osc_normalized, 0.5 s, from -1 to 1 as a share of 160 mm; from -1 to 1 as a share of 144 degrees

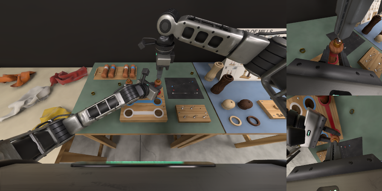R 456 -76 167, -4 0 -100, 100 -6 -4, 1. L 458 -78 89, 63 -62 -47, -70 -71 0, 27. Base. Head 0 55. Camera 112 0 487, 57 0 -82, 0 -100 0

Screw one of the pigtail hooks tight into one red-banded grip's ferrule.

[0.006, 0.005, -0.001, 0.000, -0.001, -0.440, 1.00, 0.000, 0.000, 0.000, 0.000, 0.000, 0.000, 0.69, 0.000, 0.000, 0.000, 0.000, 0.000]
